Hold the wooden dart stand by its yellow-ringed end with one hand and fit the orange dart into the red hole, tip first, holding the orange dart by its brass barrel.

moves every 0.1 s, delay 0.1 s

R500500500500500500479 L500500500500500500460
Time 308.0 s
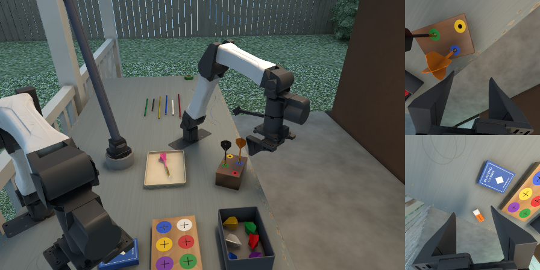C530 R440628342500600502572499570075 L545631445499600500571501570075

R502499500498498499500 L500501499500497501460
R505498501495496498500 L499502497499492504460
R509498505492493496500 L499503495499486506479
R513499511489489495500 L498504493499481509500
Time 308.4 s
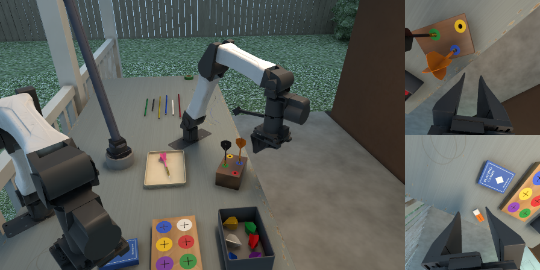C530 R440628342500600501571499570054 L545631445499600500570501571028

R519499521487484493500 L500506492499475511500
R526498529485480491500 L502507492499471513500
R531499535484478490500 L504508493500469514500
R533500540483477490500 L506508494500468514500
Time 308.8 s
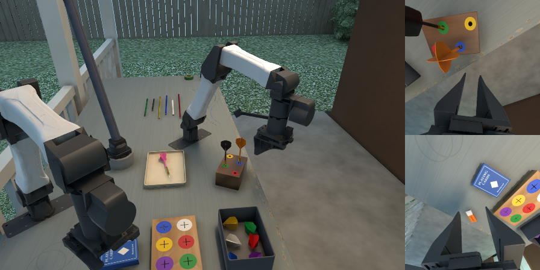C530 R444629348504600494562502578054 L546632444492600498556506582028

R533501542483477490500 L507507494500468514500
R532502543483477490500 L507507496500468514500
R530502543483477490500 L503505498500468514500
R528502543483477489500 L498503501500468514500
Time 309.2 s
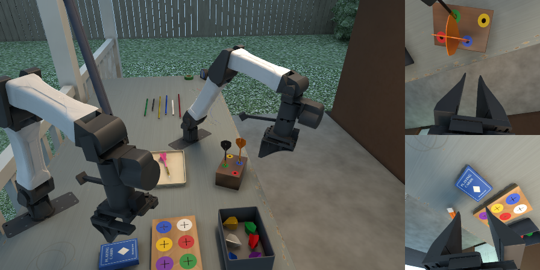C530 R451631362513598485544508589054 L548634443483598495533511594028

R527502544483476489500 L494498502499468513500
R526502546483476489500 L492494501498468512500
R526502547483476489500 L489493502497468512500
R528502548483475488500 L490490500496468511500
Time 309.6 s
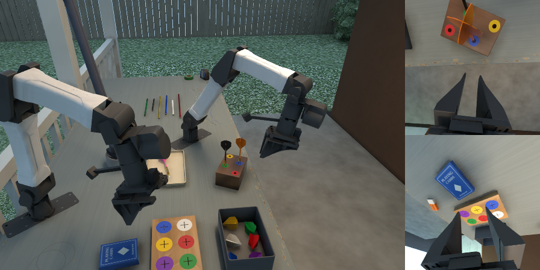C530 R457632376523595478524516596054 L548635444475596490507512599028

R529505548484475489500 L492485499495468509500
R530509548484474491500 L494484497495468508500
R531510548484474492500 L494486497496468509500
R532509549483474492500 L494489496496468510500
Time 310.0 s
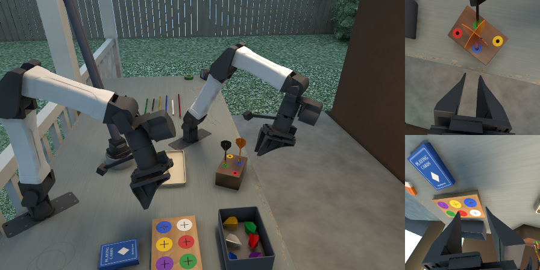C530 R464635391535590475503526597054 L545633446470594482481512597028

R536506552483473491500 L494491496497468511500
R540503554484473490500 L494491496497468511500
R542501553484473490500 L494490496497467510500
R543498552485473489500 L494490496496467510500
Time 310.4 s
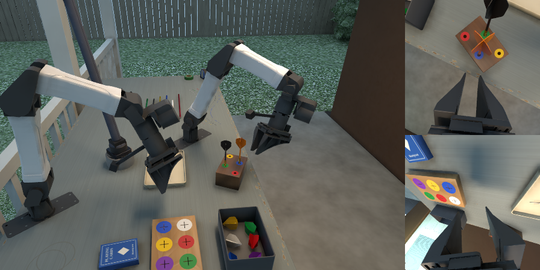C530 R472636407547584475481537591054 L543633446466590475457509590028

R546495552485473489500 L494491496496467510500
R548493554485472488500 L494493496496468510500
R549492554485472489500 L494495497497472509500
R550493553485471489500 L494498498497477507500
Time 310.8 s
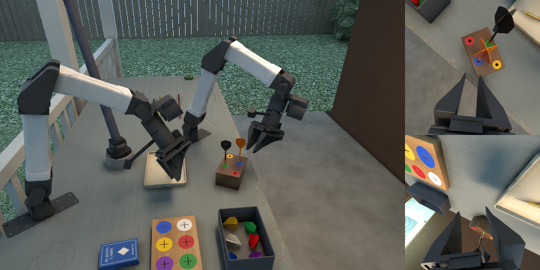C530 R480637420558579479464548580054 L540632447465587465435504576028

R550494552484471490500 L495498499497483505500
R551495550484471490500 L496498501
R551494551485470490500 L498497501497493500500
R551492553486469491500 L499497501497496499500
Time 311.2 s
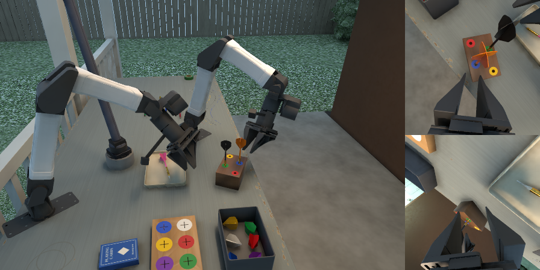C530 R491637434567573485449559563054 L537633448465585461424499566028

R552490553487468491500 L500496500497498498500
R553488552488468491500
R554488548489469491500
R553489541489472491500
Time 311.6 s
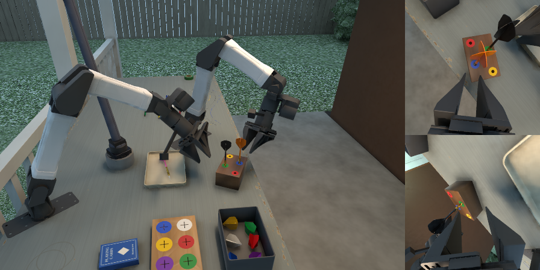C530 R503635445574567494441568543054 L537633448466585460424500565028

R550491534491476492500
R545494526493481493500 L500495500
R537496520
R529497514498491495500
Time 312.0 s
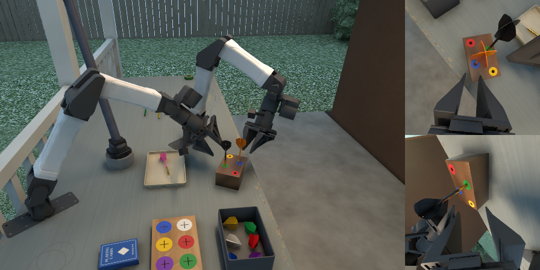C530 R514633453578563503439575526054 L537633448466585460424500565028

R521499509500495497500
R515501504501498497500
hold
hold
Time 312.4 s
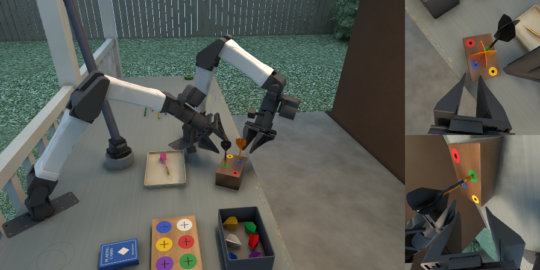C530 R519632455579561506439576522054 L537633448466585460424500565028

R508503501501500499500
R508503501
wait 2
R506508501502501499500
R505516501504502500500
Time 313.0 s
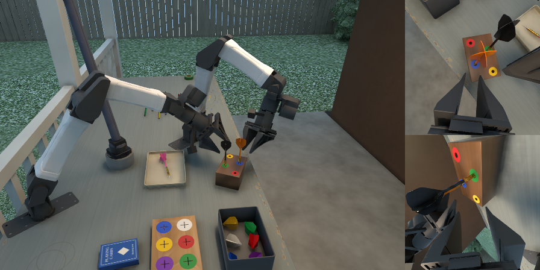C530 R519632455579560506440577523054 L537633448466585460424500565028

R506525501506503499500
R507534500508504499500
R506543498508505499500
R505550495
R504550494
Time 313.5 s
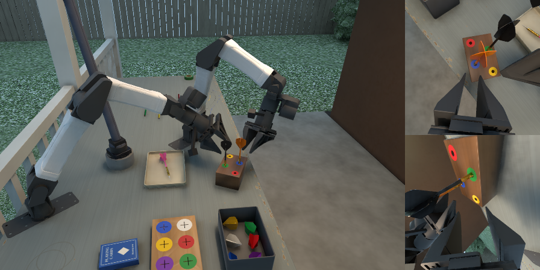C530 R520634456581558507442577527054 L537633448466585460424500565028

R504544494503502502500
R503535495
R504526496502501501500
R499528495501500504500
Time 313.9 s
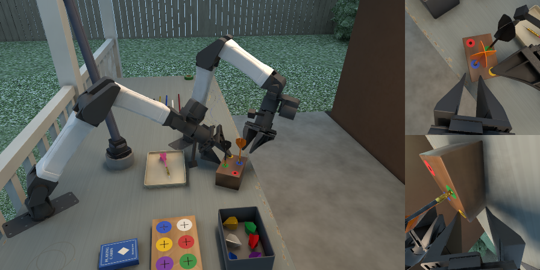C530 R520644455580559506442576529054 L537633448466585460424500565028

R491538494499500508500
R485547493497500512500
R480555491496500515500
R478558491496500516500
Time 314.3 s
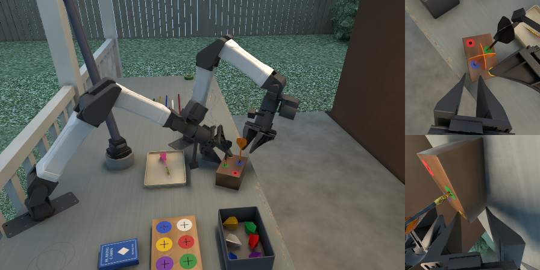C530 R521645455581558508443576530054 L537633448466585460424500565028

R477558490
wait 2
R476560490496500517497 L499497495498498499500
R475563489495500518500 L497500491498497500500
R473567488495500520500 L493502487499495501500
R471571487494499522497 L490505484499494501500
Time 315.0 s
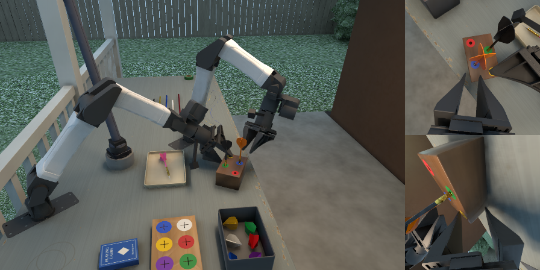C530 R521645455582557508444577531052 L537633448466585460424500565028

R468574486494499523500 L487506482499495501500
R465577486494499524497 L485506482499495501500
R464579485493499525500 L487505483498497500500
R462581485493499526500 L488505485
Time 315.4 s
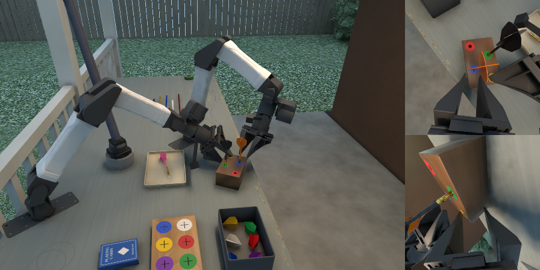C530 R522645455582557508444577531047 L534636445465585460422497562028

L490505487497499499500
R462582484 L491505489497500499500
L493504492498501500500
L494503494
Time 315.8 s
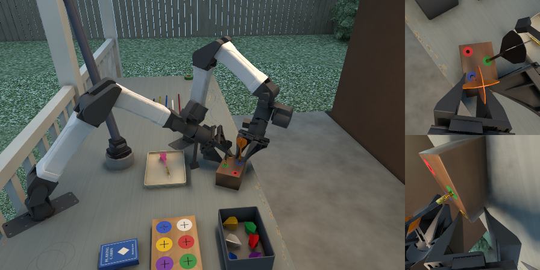C530 R522645455582557508444577531047 L531639442465585460421496562028

hold
hold
hold
hold
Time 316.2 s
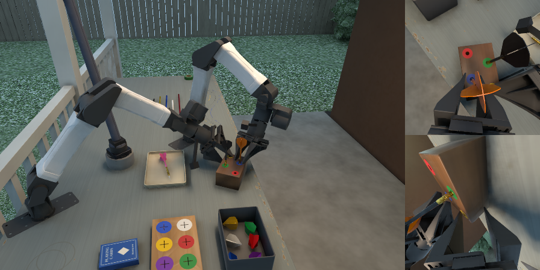C530 R522645455582557508444577531047 L530640441465585460422497562028

hold
L499501500499499500494
L502502502499498500500
L503502503499498500494
hold
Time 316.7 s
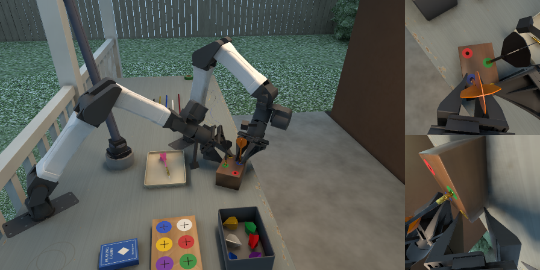C530 R522645455582557508444577531047 L530640442465585460422497562022

L502501501499498500494
hold
L501501501499499500497
hold
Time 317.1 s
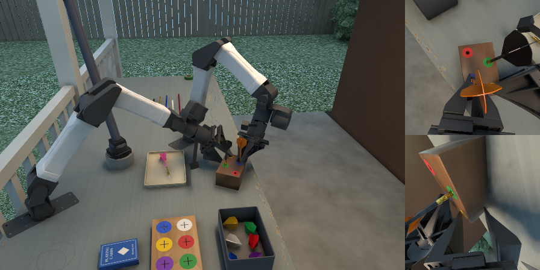C530 R522645455582557508444577531047 L531640442466585460421497562010

L501501501499499500497
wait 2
L500493500500499499504
L499484499
L497475500502499499500
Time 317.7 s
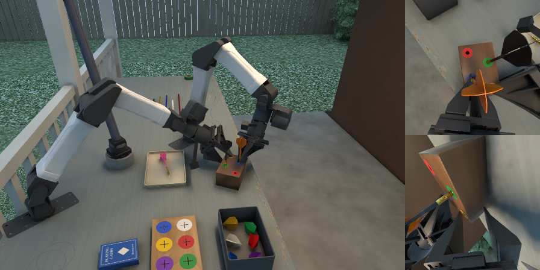C530 R522645455582557508444577531047 L531640442465585460421497562006

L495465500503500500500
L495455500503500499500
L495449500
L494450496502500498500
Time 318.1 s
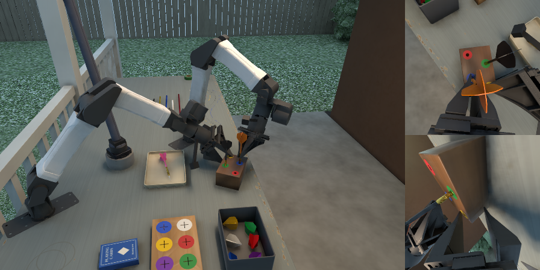C530 R522645455582557508444577531047 L530634442465585460421497561006

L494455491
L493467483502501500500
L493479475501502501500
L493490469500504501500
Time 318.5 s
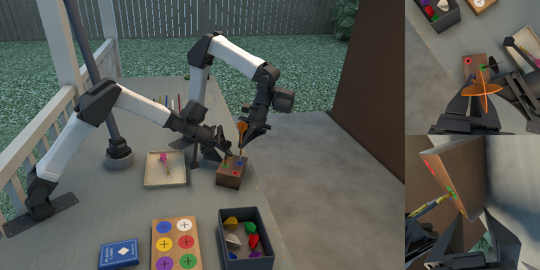C530 R522645455582557508444577531047 L530623439466586461422498562006

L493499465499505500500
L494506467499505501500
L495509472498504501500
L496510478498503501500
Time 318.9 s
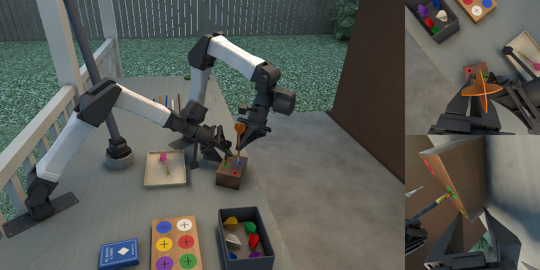C530 R522645455582557508444577531047 L527622432464586463425498566006

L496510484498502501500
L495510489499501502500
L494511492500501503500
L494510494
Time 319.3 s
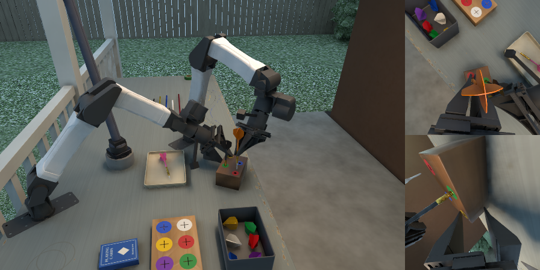C530 R522645455582557508444577531047 L526624428464586463427498568006

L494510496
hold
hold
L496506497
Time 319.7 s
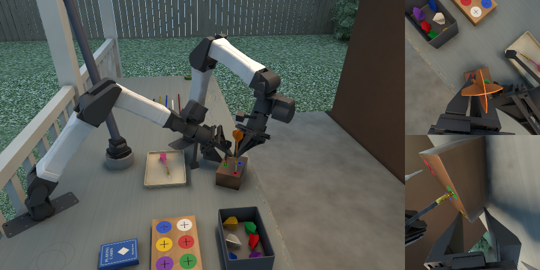C530 R522645455582557508444577531047 L525625428463586464427498569006

hold
L496506498
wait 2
L497508498501500503500
L498510498502500503500
L498512498
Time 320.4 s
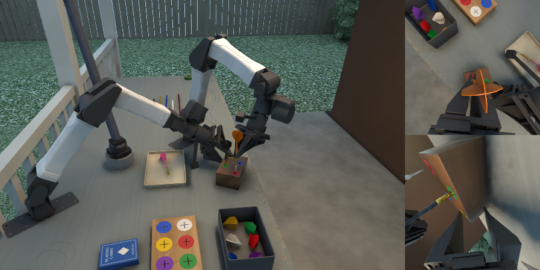C530 R522645455582557508444577531047 L525626428463586464427497569006

L499513498
L499513498502500503500
L499514498502500503500
L499515498503500504500
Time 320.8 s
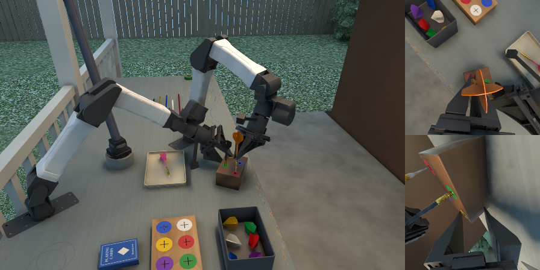C530 R522645455582557508444577531047 L525627428462586465427496568006

L498515499
L498514499503500504500
hold
hold
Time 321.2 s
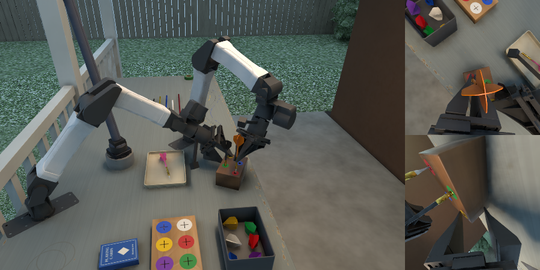C530 R522645455582557508444577531047 L525629428461585466427494568006

hold
hold
L499505498499500500500
L500504497496500498500
L502505497494500496500
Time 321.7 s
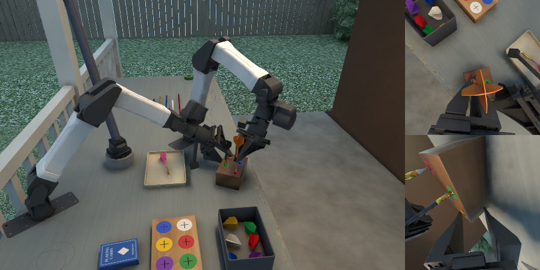C530 R522645455582557508444577531047 L525629428460585466427493568006

L503506498493500495500
L504507499492500495500
L504508499
L503515499494500497500
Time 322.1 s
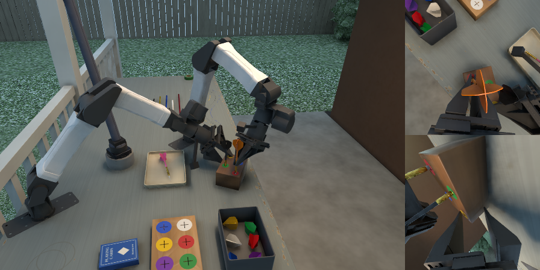C530 R522645455582557508444577531047 L525633428462585465427495568006

L503522499496500499500
L502524499497499500500
L502523499498500501500
L501522500
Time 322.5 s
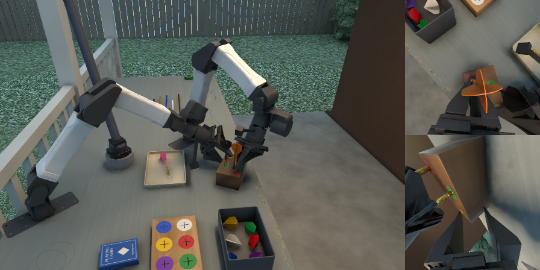C530 R522645455582557508444577531047 L525637428463585463427498568006

L501519500499500502500
L500514501499500502500
L500511501500500502500
hold
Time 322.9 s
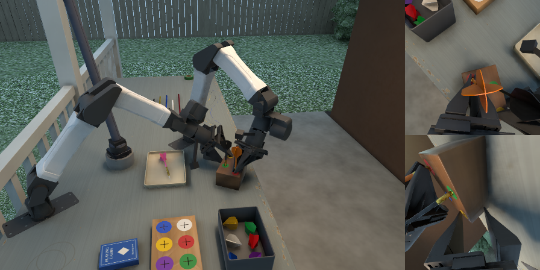C530 R522645455582557508444577531047 L525640428462585463427497568006

hold
L500509501501500501515
L500508501
L500507501
hold
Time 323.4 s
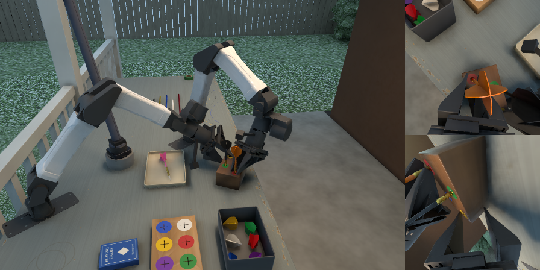C530 R522645455582556508444577531047 L526641428462585463427497568021

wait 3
R472559489495499520513 L502501504500502500500
R481538494496499513500 L504496507500503500500
R489516498498500506500 L507493514500505500500
R493499501499500502500 L511488521502506500500
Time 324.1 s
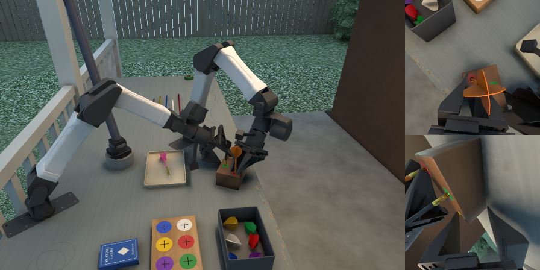C530 R521646455581557508443576531061 L525641428462585463427498569021

R490486502500500500500 L517481527502505501500
R485476500500500499500 L520475532
R472470497 L522470534
R459465494 L523468532503502502500
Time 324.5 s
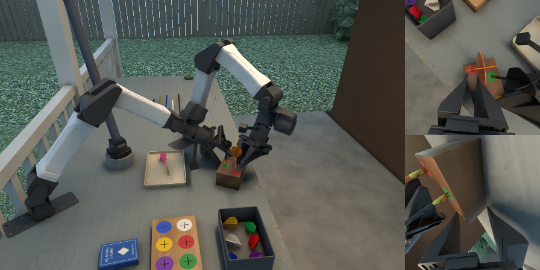C530 R521645456582557508444577531060 L530636433462585463429499570021

R450461493 L523472525503500502500
R447463493 L521478518502498501500
R452471493 L514488512
R461480494
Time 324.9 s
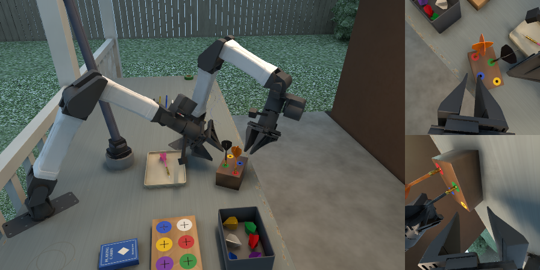C530 R511637454582557509443577530060 L537627439464585462428500569021

R473489494 L504500505503499502500
R483494495
L503502503
hold
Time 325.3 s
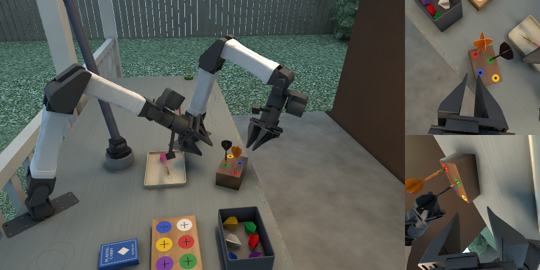C530 R502633454582556509444577530060 L538626440463585462427499568021

hold
hold
hold
hold
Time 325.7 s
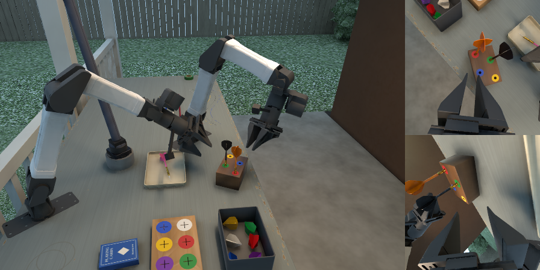C530 R502633454582557509444577530060 L538626441463585462427498568021

hold
hold
hold
hold
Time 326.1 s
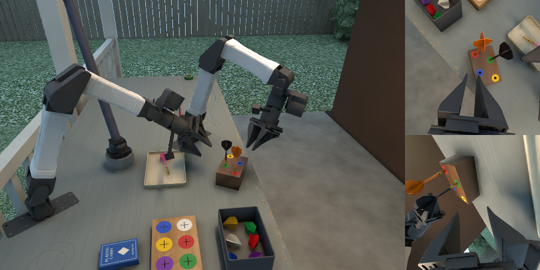C530 R502633454582557509444577530060 L538626441463585462427498568021

done
